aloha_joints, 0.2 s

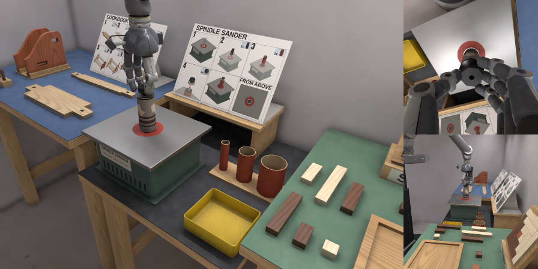R joints 26 57 45 100 -69 55 -45, 610 74 1040, 0 0 -100, 23 97 0, 34, tips 0 -28 176, 30 21 177, 0 30 179, -30 21 177. Torso joints 995. Camera 129 -654 1399, 60 60 -53, 71 -70 3
[0.447, 0.994, 0.782, 1.754, -1.197, 0.957, -0.787, 0.23, 0.000, -0.028, 0.176, 0.030, 0.021, 0.177, 0.000, 0.030, 0.179, -0.030, 0.021, 0.177, 0.995]

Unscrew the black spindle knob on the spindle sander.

[0.471, 1.017, 0.823, 1.751, -1.250, 0.990, -1.202, 0.13, 0.000, -0.023, 0.174, 0.030, 0.023, 0.177, 0.000, 0.022, 0.177, -0.030, 0.022, 0.177, 0.994]
